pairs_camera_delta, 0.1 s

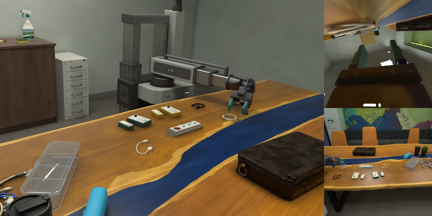R 346 3 1510, -47 60 -65, 88 21 -43, 56. Base. Camera 545, 6 -94 -33

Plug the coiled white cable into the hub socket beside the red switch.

position x=+1 y=+1 z=-1 rotation rx=+0.5 ry=+0.0 rz=+0.2 grip=-40 | base forward=+0 left=+0 turn_left=+0.0
